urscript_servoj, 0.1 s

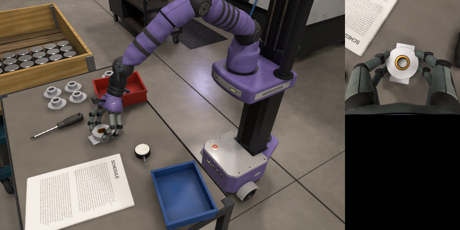R joints -11 53 -17 81 -117 -26 -160, 774 57 865, 52 20 -83, 36 -93 0, 52, tips 19 -34 146, 18 35 146, -18 37 146, -18 -37 146. Torso joints 523. Camera 908 806 1555, -38 -66 -65, -86 50 0
servoj([-0.1945, 0.9314, -0.3011, 1.4108, -2.0390, -0.4474, -2.7929])
rq_move(149)
set_thumb([0.019, -0.034, 0.146])
set_index([0.018, 0.035, 0.146])
set_middle([-0.018, 0.037, 0.146])
set_ring([-0.018, -0.037, 0.146])
set_torso([0.523])

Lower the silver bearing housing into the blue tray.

servoj([-0.2022, 0.9118, -0.3099, 1.4181, -2.0457, -0.4552, -2.7816])
rq_move(179)
set_thumb([0.018, -0.010, 0.139])
set_index([0.018, 0.000, 0.134])
set_middle([-0.018, 0.000, 0.135])
set_ring([-0.018, 0.000, 0.135])
